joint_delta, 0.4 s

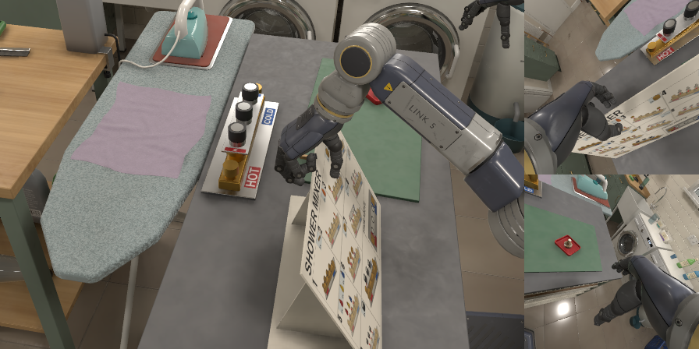R joints 47 69 -71 118 45 -97 55, 467 -158 201, 0 0 -100, 100 0 0, 96, tips 15 -12 123, 21 106 124, 4 106 125, -13 107 122, -28 104 102. L joints 98 88 -65 85 77 -98 23, 332 572 262, -24 -20 -95, -73 -61 31, 40, tips 15 -19 124, 23 -74 125, 6 -74 125, -10 -40 66, -22 -40 58. Torso joints 658. Base. Camera -121 1122 893, 54 -51 -67, -67 -74 3

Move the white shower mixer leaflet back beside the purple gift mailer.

R506489485502486510500500 L466542529441514472483501t500500500i500500500m500500500r500500500l500500501 T509 B500500500
